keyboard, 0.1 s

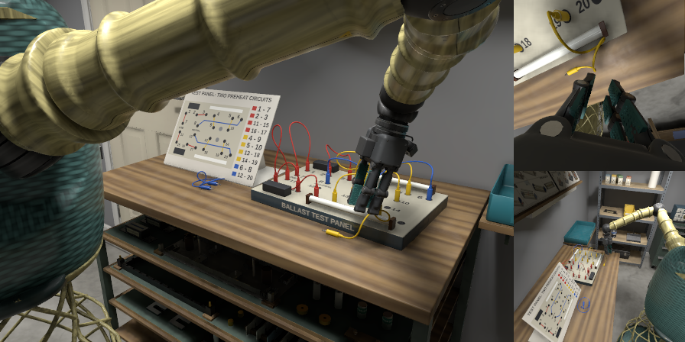R 218 327 744, -26 96 -4, 13 -1 -99, 26. Base. Camera 441, -1 33 95, 100 2 0

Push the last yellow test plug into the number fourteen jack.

> w1
